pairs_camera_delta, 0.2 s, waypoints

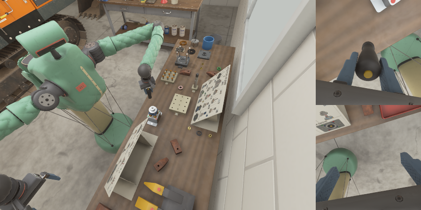R -448 353 562, 8 55 83, -42 77 -47, 110. L -69 -103 1077, 8 55 83, -93 35 -14, 37. Base. Camera 984, -8 -55 -83

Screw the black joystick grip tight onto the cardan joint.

R: position x=+1 y=+2 z=+0 rotation rx=+0.1 ry=+0.0 rz=+0.0 | L: position x=+6 y=+15 z=-54 rotation rx=-0.6 ry=-5.0 rz=-7.3 grip=-10 | base forward=+0 left=+0 turn_left=+0.0
